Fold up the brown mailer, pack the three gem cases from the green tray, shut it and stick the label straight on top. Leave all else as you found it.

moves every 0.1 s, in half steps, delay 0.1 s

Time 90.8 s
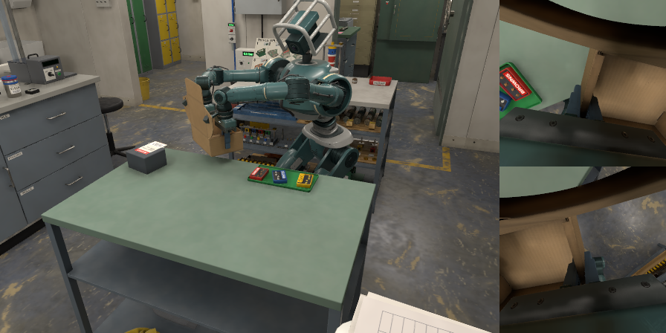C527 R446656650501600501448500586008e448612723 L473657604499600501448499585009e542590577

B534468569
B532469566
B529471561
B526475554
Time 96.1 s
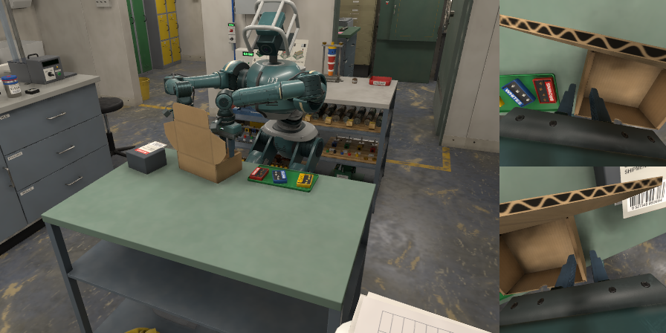C527 R434651614500600500422500563026e411610685 L477651578499600500422499562027e552588579

hold
hold
hold
R497490505498506494507 L503496497500496500507
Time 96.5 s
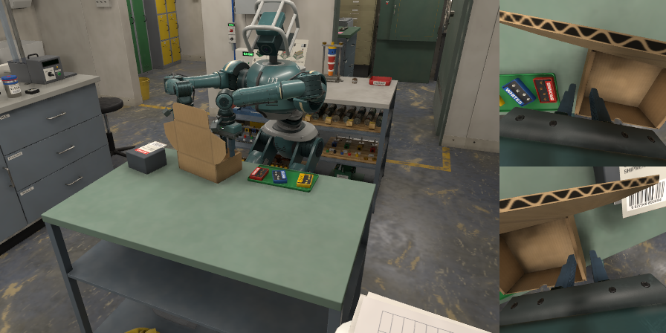C527 R434651615500600500422500563026e411610685 L477651578499600500422499562027e552588579

R495480512495516489500 L509490495498488499500
R489476520491530478500 L521492492495468497500
R484476525486544467500 L533496486493448498500
R483478526484550461500 L539498483491438498500
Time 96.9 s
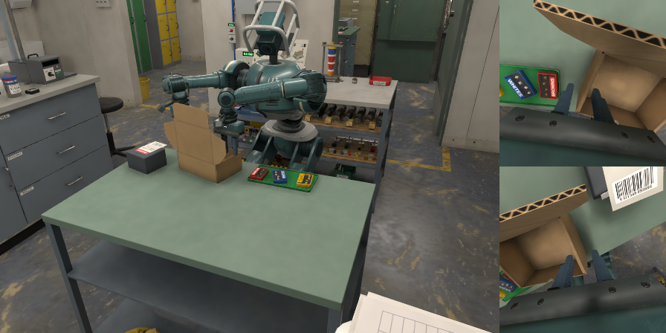C527 R432646619515598491440516578033e407611694 L481650576501600497409502542034e556586579

R482476524484550461500 L541498484491436498500e528480502
R483474520489548462500 L542500486491436498500
R484472515493548460497 L540502488491436496504
R490476507504546457500 L537508491491438496500
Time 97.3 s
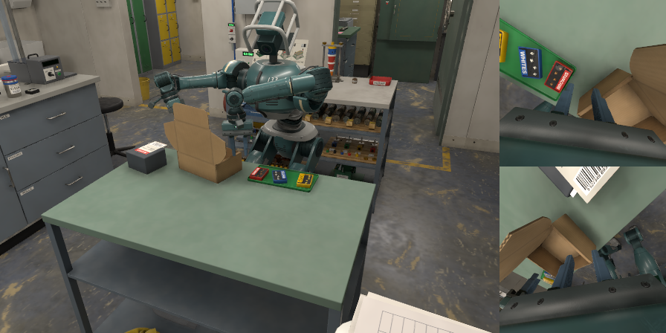C527 R428640623537589473481536591030e403615709 L490650573505600492400504494037e562582580

R493482504516542456500 L534512496491438498515
R496482501521540457500 L533514499491442498500e512488505
R498482501521542457500 L530516502491446498520
R498480499520542455500 L525518507493446498500
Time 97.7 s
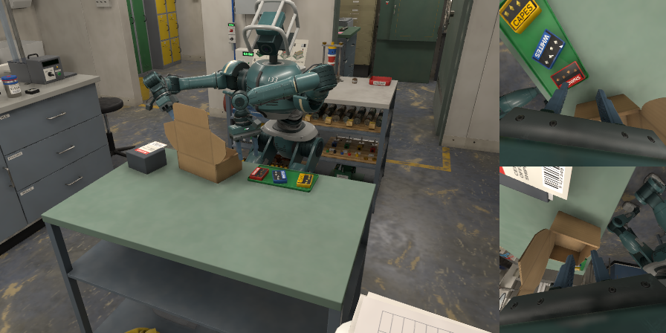C527 R427636624554579470517525595030e402617711 L497652573510599490410504456057e564581580

R495480497520540455500e498504515 L523522508493446498520
R494478495520542455500 L524526510493448498500
R494478495520542455500 L524526512493448498520
R494478493520540455500 L524524512491446498500e502514493
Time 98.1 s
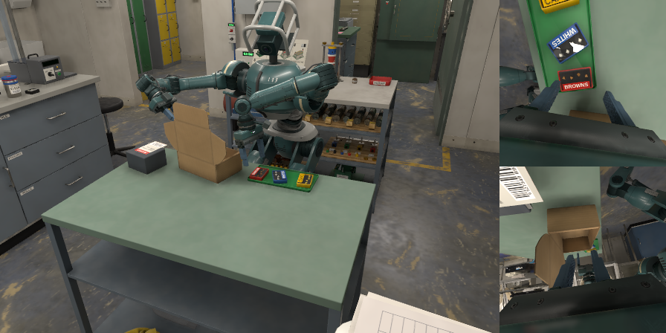C527 R426631623568561460554494584030e402619715 L503658575516598490439502421090e565580581

R493480492519538459500 L522524510493450498500e507526488
R498488494511524474500 L512516507496470499500e506518492
R499496498504508491500 Le501508498
hold
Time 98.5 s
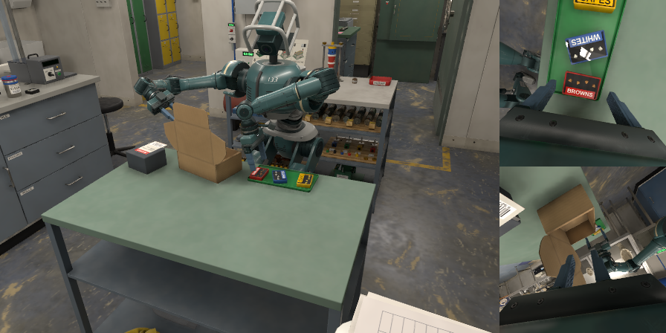C527 R425628622572550452566474571030e402620719 L506661577520598491460499408095e566584579

hold
R499490496510518483497 L502526499501498498500
R495482491519534463500 L502550501
R493480492526534455500 L502548501499498498500
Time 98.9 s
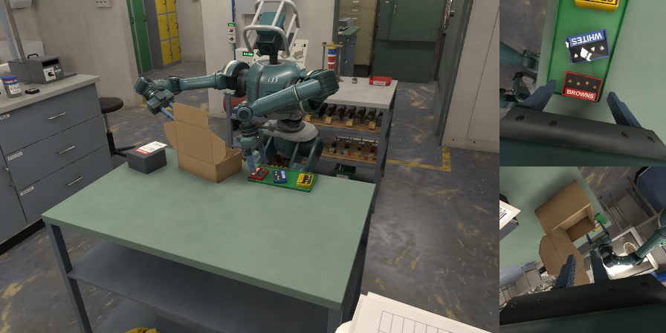C527 R425626621571544446570461560027e402621721 L506667577521597492461501408095e565587578

R494480493534526453500 L500532500500498500474
R496482493538518452500 L500518500500500500500
R499482490538516452500
R499482490540516451500
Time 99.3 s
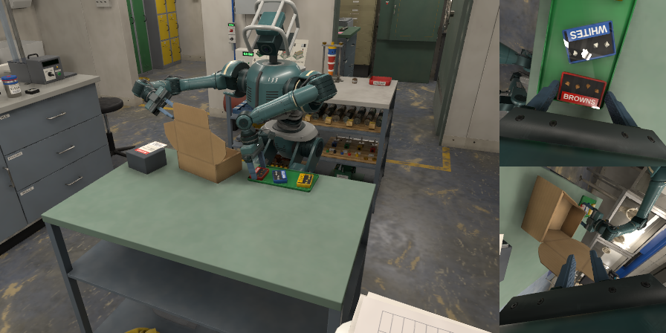C527 R424622619576533444556424533027e402621719 L506671577521597491461500408080e564589577

R497482488540516451500e500490492 L500496500
R497482488540516451500 L495460497500506500500
R499480488540516453500 L485420492500516500500
R499480488539514453500 L471414486502536499500
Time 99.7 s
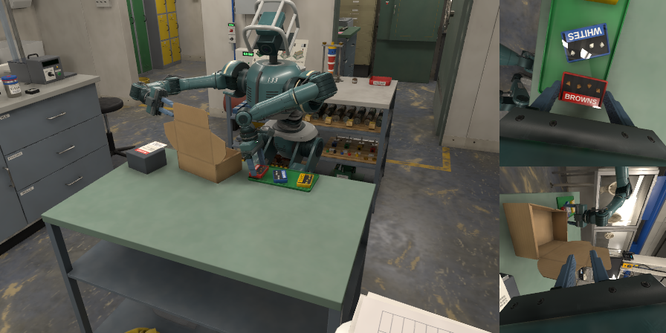C527 R423618617580522444529404504027e402619718 L505665576521597490458500409079e564587578

R496482485538516452500 L455430480502556499500
R496486485540516451500 L444448485500566500500e470480511
R496484487540514453500 L437462499500568500500e464482512
R496482485543512454500 L430478518500566500500
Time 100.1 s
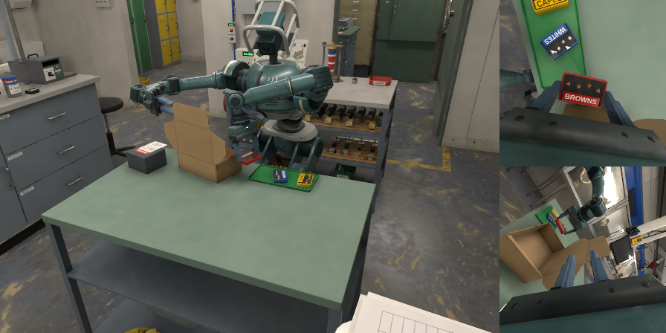C527 R422614613579510439487406469027e402619717 L493650574514597482420501440079e559581581

R494484481545508454500 L426492532500566500500
R494486479545506456500 L422500539502568499500
R496486478548504457500 L420502542502568501500
R496486478548502457500 L423502543501566502500
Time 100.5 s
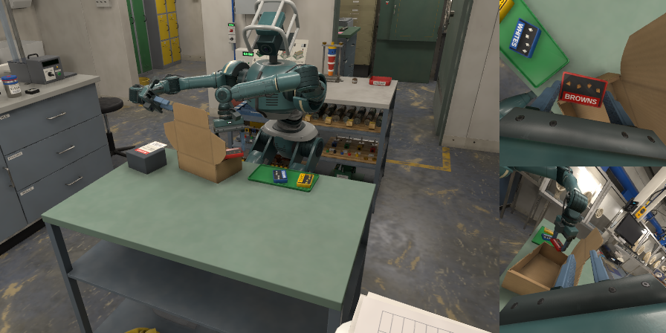C527 R421611609578505437457432441027e402616713 L476649582504597478401501487079e547582583

R495486476548502457500 L424502545500566500500
R495488476548502457500 L422502546502566499500e447508519
R497486476547504455500 L422502546502566501500
R495486476547504455500 L424502545501566502500
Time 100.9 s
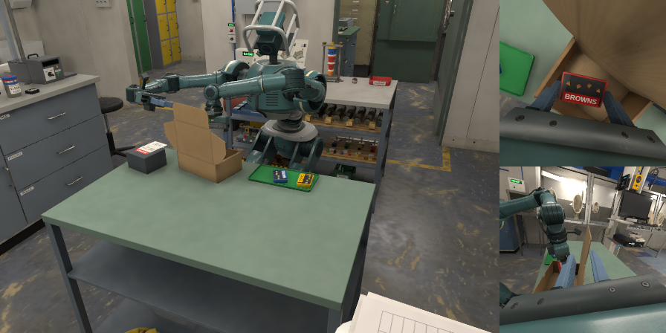C527 R420607603578502437440475424027e403614708 L458649592492598480407501537079e535585587

R496488478545502460500 L429502541500562500500
R498494486528502475500 L455502525500538500500
L486500508
R500498500 L500498500501502502500
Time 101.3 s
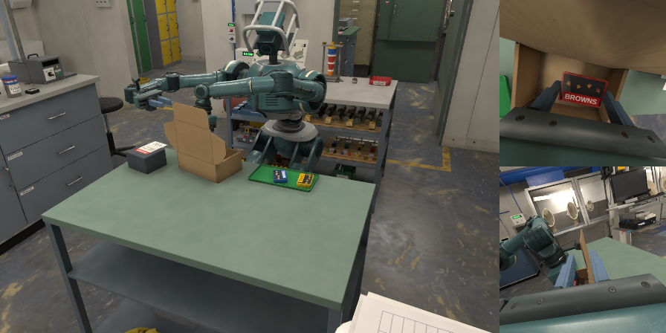C527 R420606600577500437437505423027e404612705 L448650598487598483422500563079e528587590

hold
L500500500
hold
L493516492
L481546476
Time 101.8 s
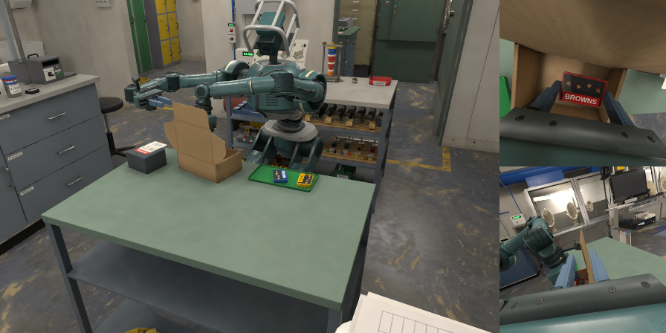C527 R420606600577500437437504423027e404612705 L448650597486597483422500563079e528588589

L480570475
L490584488
L499578498
L500560500
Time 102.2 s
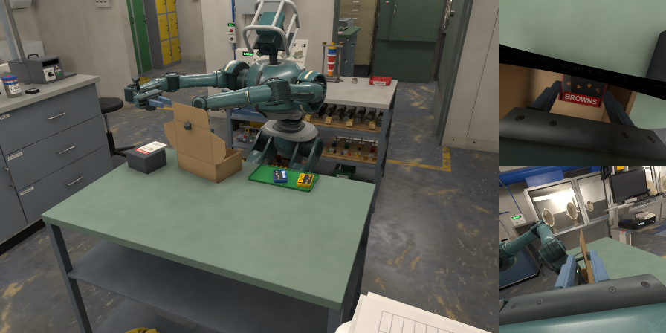C527 R420606600577500437437504423027e404612705 L445666594486598483422500563079e525598589

L500536500500502500500
hold
L502510499499500498512
hold
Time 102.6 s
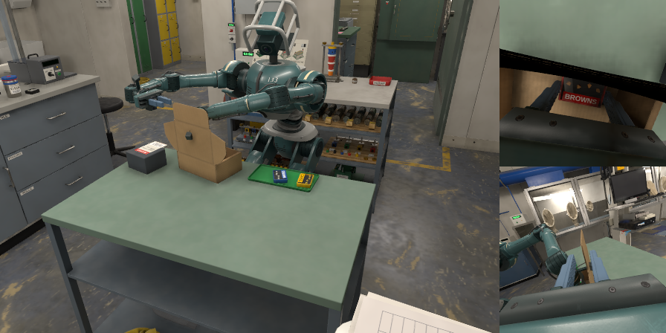C527 R420606600577500437437504423027e404612705 L445671594485597483423499563079e525600588

hold
hold
hold
L502498499
